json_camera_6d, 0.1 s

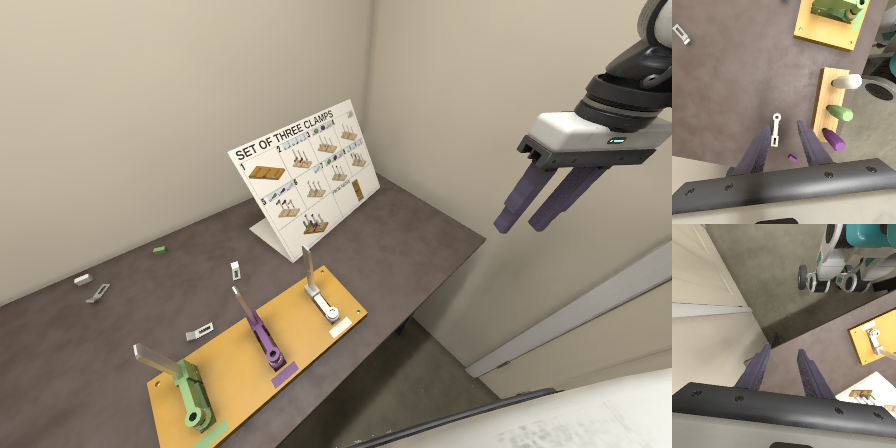R 301 -2 377, 0 69 72, -100 5 -6, 50. L -475 293 216, 1 70 72, 87 34 -35, 50. Base. Camera 1337, 0 -70 -72
{"right": {"position": [0.301, -0.002, 0.377], "rotation": [0.076, 0.718, -0.692, -0.997, 0.051, -0.056], "gripper": 0.050}, "left": {"position": [-0.475, 0.293, 0.216], "rotation": [0.491, -0.630, 0.602, 0.871, 0.345, -0.350], "gripper": 0.050}, "base": [0.000, 0.000, 0.000]}

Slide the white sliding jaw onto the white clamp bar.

{"right": {"position": [0.301, -0.002, 0.377], "rotation": [0.076, 0.718, -0.692, -0.997, 0.052, -0.055], "gripper": 0.050}, "left": {"position": [-0.515, 0.337, 0.221], "rotation": [0.615, -0.567, 0.548, 0.789, 0.439, -0.431], "gripper": 0.050}, "base": [0.000, 0.000, 0.000]}
